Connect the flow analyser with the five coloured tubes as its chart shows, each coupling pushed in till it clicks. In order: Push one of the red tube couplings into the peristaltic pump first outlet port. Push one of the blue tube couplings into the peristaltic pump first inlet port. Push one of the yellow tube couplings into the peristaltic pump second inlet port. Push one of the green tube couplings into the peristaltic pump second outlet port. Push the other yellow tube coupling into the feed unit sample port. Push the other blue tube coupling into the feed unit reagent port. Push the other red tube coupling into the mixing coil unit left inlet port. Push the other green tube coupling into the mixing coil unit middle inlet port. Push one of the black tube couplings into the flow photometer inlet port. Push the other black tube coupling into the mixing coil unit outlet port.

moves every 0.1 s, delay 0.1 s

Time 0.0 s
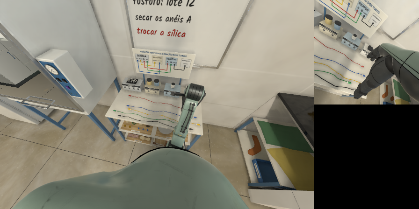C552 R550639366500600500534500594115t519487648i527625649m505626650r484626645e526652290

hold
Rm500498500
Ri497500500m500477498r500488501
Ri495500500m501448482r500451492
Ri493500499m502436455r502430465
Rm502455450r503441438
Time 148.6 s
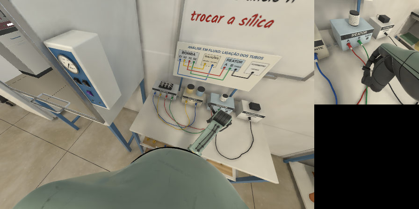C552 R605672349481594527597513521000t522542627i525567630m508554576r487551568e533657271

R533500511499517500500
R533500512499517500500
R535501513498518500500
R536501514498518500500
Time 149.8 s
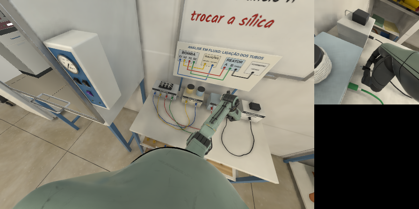C552 R642678364497596528590515459000t522542627i525567630m508554576r487551568e555636295

Rt505517492i503484491m500501497r500501497
R500500502501500500500t504513494i502488493
R501500506503501499500t504511495i502490494m500500499
R502500508m500500501r500500501
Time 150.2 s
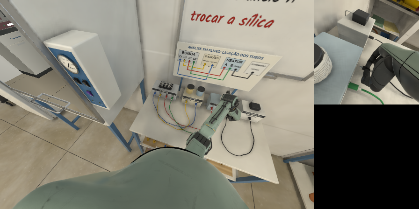C552 R642678365497596529590515459000t522542628i525567630m508555573r487552565e555636295

R502500507
R502500506t502513495i502488494m500500502
R502500505t502514494i502487493r500500501
R502500505t503517492i503484491
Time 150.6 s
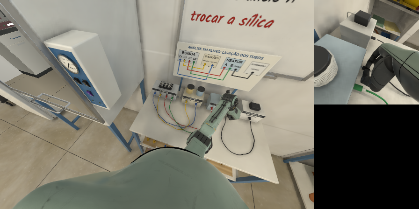C552 R643678367499595531590515459000t523542628i525567630m508555575r487552566e556635297

Rt504519490i504482489
Rt505522488i505479487
R500500504t505524486i505477485
Rt505527484i506475482
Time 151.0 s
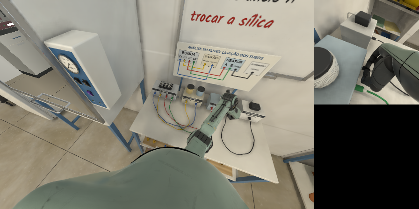C552 R643678368499595531590515459000t523542628i525567630m508555575r487552567e556634298

hold
hold
R501500505
R502500507
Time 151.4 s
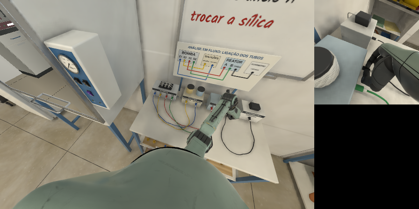C552 R643678368499595531590515458000t523542628i525567631m508555575r487552567e556634298

R503499509
R503499510
R503499511
R503500510
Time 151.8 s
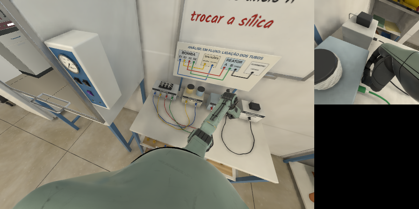C552 R644678370499595531590515458000t521543628i525567631m508555575r487552567e557633299

R502500510501499500500t505526484
hold
hold
hold
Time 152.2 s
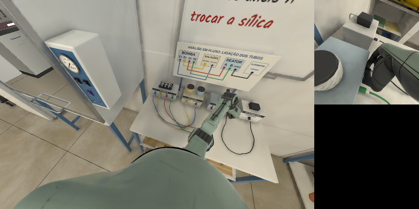C552 R644678371498595532590515459000t519543628i524568631m508555575r487552567e558632300

R501500506t505520489i504480487
R500500503t502507497i502492496
R500500502t500499500i500499500
R499500501i499501500
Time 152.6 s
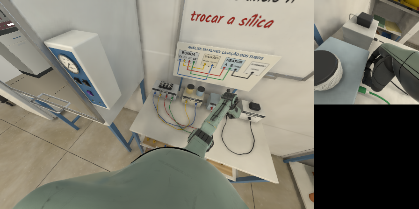C552 R644678370499595532590515459000t519543628i525568631m508555575r487552567e557633299

R499501500t500499500
Rt500499500i500501500
R500501500t500497500i500502500
Rt501492500i499508499m500499504r500498504
Rt502492501i499509499m500499507r500498506
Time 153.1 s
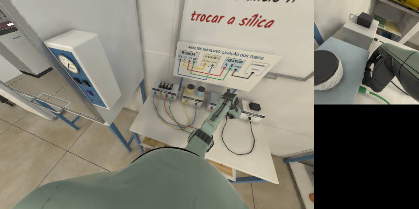C552 R644678370498595532590515459003t519540628i524570632m508555575r487552567e557633298

Rt502496501i499505499m500500507r500499506
Rt502501501m499500507r500499507
Ri500499500m499499506r500499506
R499499499t501502500i500499500m500499505r500498505
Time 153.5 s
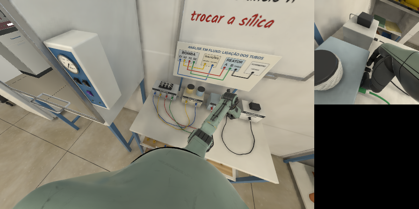C552 R644678370498595532590515459013t521534629i523578630m508554584r487550574e557633298

R497495494
R494489488m500500502
R490481483499499500500
R485475481497498500500t500497500i500502500
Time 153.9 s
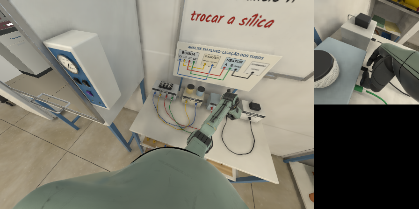C552 R642676367498595532590515459010t522536629i523577630m508553589r487548579e556635296

R482471481496497499500t500493500i499506500
R479469482495497500500t500490502i499508500
R478470484495496500500t500493500
R480471486496496500500
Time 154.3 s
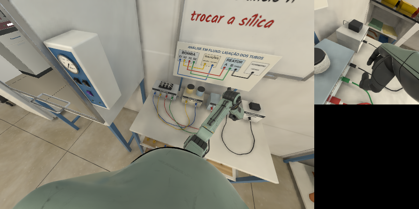C552 R635663358499596527592512462019t522530629i523583631m508553589r487548579e552640293

R484477488497497501500i500501500
R489483491497498501500
R494491496
hold
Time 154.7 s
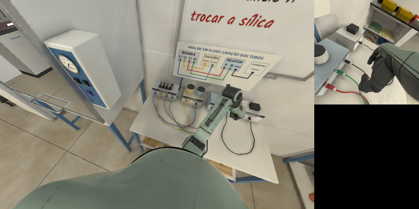C552 R627653353498597522593510466024t522526629i522586631m508553589r487548579e550641292

hold
R500500500500500500500
hold
hold
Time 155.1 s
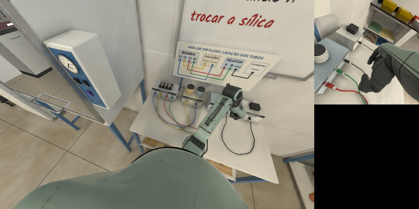C552 R627652352498598522593510466024t522526629i522586631m508553589r487548579e550641293

hold
hold
hold
hold
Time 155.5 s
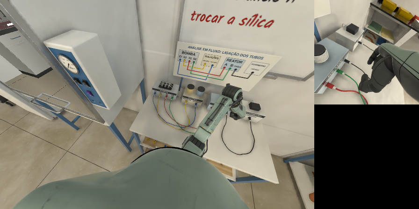C552 R627652352498598522593510466024t522526629i522586631m508553589r487548579e550641293

hold
hold
hold
hold
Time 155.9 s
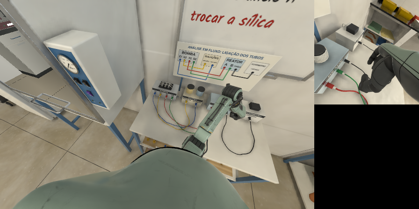C552 R627652352498598522593510466024t522526629i522586631m508553589r487548579e550641293

done
